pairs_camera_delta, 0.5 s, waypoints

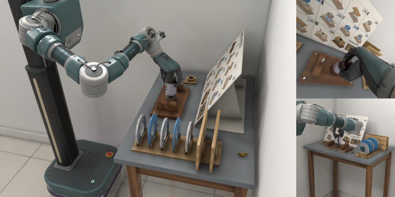R 100 -72 1251, 6 83 56, 84 26 -47, 39, tips 15 19 124, 23 73 125, 6 73 125, -10 43 56, -22 41 51. Base. Camera 1540, -5 -83 -56

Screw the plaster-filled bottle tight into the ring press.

position x=+1 y=+1 z=+1 rotation rx=+2.0 ry=+43.4 rz=+28.8 grip=-14 thumb thumb_x=+3 thumb_y=+33 thumb_z=-10 index index_x=-2 index_y=-19 index_z=-5 middle middle_x=+0 middle_y=-17 middle_z=-6 ring ring_x=+0 ring_y=-1 ring_z=+0 little little_x=+1 little_y=+0 little_z=+1 | base forward=+0 left=-1 turn_left=+0.0
